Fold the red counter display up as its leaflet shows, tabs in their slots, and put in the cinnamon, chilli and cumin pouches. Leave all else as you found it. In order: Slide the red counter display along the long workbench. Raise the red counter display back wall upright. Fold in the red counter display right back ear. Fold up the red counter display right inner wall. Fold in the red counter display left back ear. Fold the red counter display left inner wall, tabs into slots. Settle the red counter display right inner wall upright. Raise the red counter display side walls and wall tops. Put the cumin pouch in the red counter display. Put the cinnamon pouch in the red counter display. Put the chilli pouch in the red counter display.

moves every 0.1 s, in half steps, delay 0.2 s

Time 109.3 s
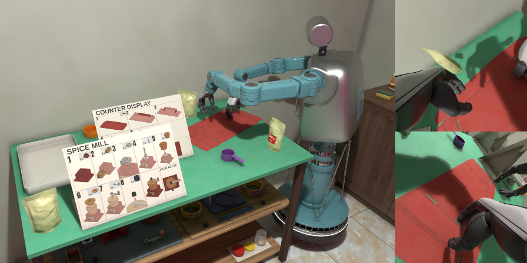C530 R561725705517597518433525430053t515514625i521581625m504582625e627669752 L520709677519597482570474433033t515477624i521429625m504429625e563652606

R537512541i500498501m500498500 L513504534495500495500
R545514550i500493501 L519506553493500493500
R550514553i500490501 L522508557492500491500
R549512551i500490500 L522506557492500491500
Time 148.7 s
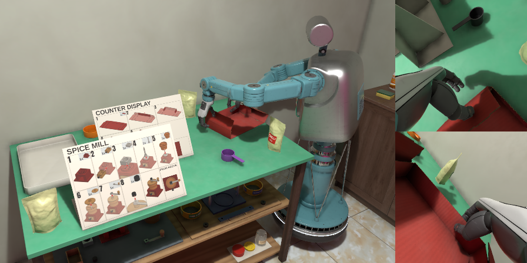C530 R556724709481598512420478556000t519547621i518556625m502552626e629678748 L520713657544580540560441554050t515485624i521420625m504420625e565651600

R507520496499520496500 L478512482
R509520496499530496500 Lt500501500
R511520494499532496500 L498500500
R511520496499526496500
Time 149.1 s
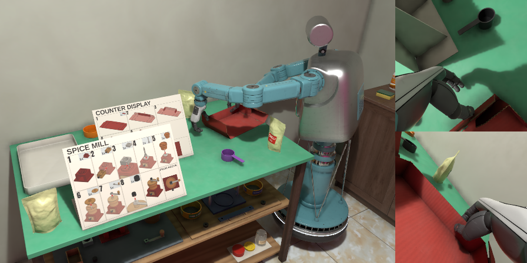C530 R556724708482598513425478562000t519547621i518556625m501553627e628678746 L513716651546578541558438552051t515486625i521420625m504420625e565653601

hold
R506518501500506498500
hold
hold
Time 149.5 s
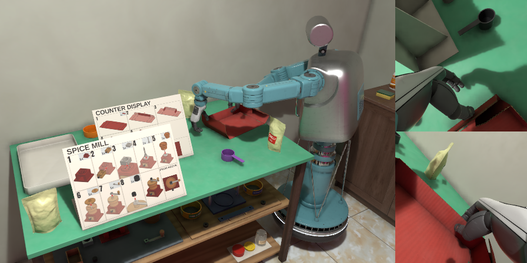C530 R557724707485598515434478572000t519547621i518556625m501555627e628679739 L513715650546579541558438553051t515486624i521420625m504420625e565653601

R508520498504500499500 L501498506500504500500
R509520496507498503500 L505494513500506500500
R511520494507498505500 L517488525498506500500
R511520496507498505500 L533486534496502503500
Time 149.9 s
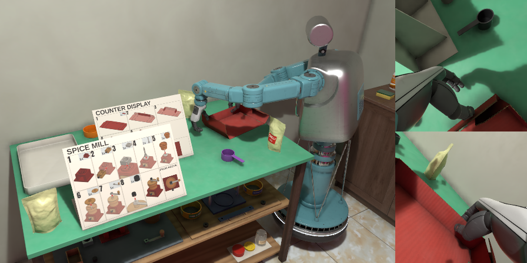C530 R557724707483597518434475571000t519547621i518556625m501555627e628679739 L513715651546579541559438552051t515486624i521420625m504420625e565653601

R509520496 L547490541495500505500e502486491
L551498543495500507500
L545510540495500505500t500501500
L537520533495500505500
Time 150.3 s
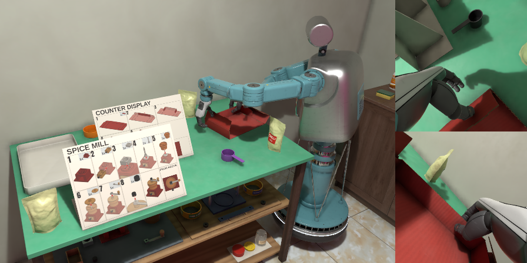C530 R558724707478595522434469568000t519547621i518556625m501555627e628680739 L520713658545581538562442552051t515486624i521420625m504420625e565651601

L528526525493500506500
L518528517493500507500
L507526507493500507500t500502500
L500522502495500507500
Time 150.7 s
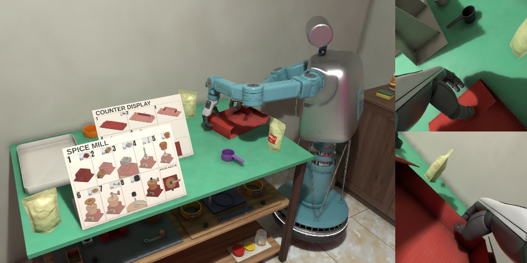C530 R558724707478595522434469568000t519547621i518556625m501555627e628680738 L527716664541585534565447555051t515486624i521420625m504420625e565651601

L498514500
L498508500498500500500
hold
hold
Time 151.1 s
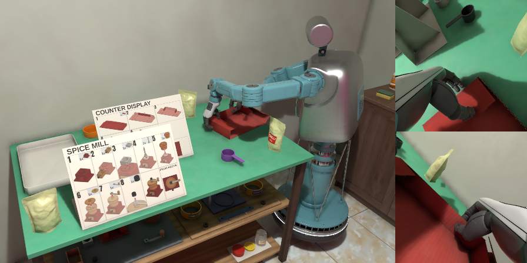C530 R558724706478595522434469568000t519547621i518556625m501555627e628680738 L528720665537587532567451556053t515488624i521420625m504420625e564652602

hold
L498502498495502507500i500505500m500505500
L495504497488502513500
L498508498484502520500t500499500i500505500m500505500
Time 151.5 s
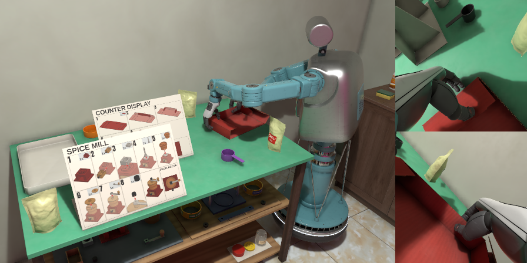C530 R558724706478595522434469568000t519547621i518556625m501555627e628680738 L528720665537587531567451557053t515488624i521420625m504420625e564653602

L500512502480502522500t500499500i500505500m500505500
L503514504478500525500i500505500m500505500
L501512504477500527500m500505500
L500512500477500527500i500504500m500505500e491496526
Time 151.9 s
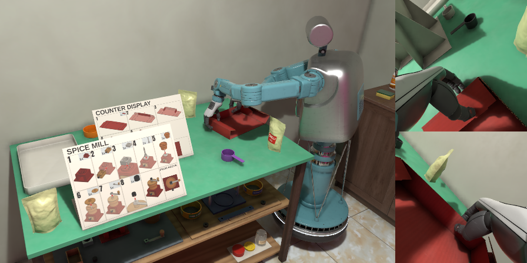C530 R558724707478595522434469568000t519547621i518556625m501555627e628680738 L527722664524595520573469560047t516489624i521426625m504427625e563652604

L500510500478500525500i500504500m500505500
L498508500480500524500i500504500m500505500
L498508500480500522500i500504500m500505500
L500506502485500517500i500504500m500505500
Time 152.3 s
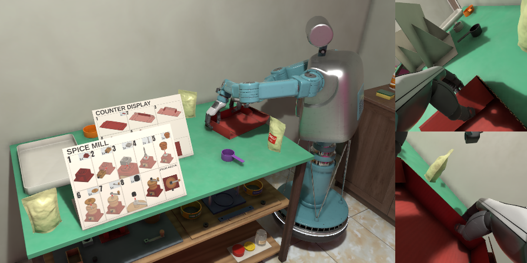C530 R558724707478595522434469568000t519547621i518556625m501555627e628680738 L527723664506600505577492563042t516489624i521431625m504433625e562652609

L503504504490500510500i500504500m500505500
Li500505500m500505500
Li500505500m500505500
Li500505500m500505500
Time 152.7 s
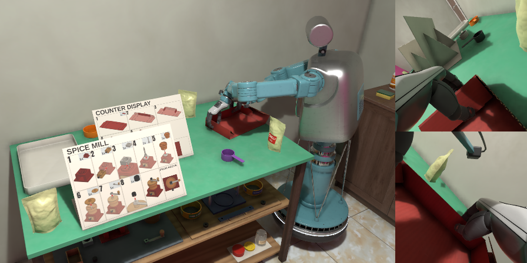C530 R558724706478595522434469568000t519547621i518556625m501555627e628680738 L527724664495600496577507563036t515489624i521436625m504439625e560653614

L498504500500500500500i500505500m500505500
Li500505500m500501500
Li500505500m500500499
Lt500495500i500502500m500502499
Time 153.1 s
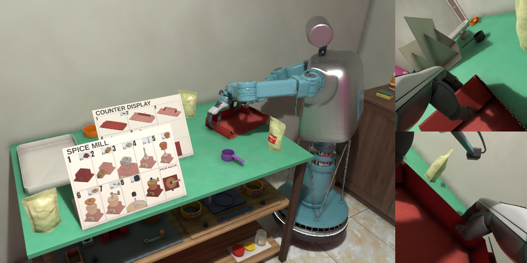C530 R558724706478595522434469568000t519547621i518556625m501555627e628680738 L527724664495600496577507563031t515489624i521442625m504443626e560653614

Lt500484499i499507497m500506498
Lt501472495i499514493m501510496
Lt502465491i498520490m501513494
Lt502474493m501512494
